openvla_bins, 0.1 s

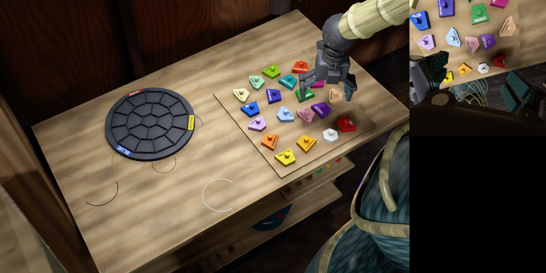R 339 -120 1339, 4 59 81, 100 3 -6, 112. Base. Camera 1188, -4 -58 -81

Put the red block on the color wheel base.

132 128 129 128 130 130 255 128 128 128
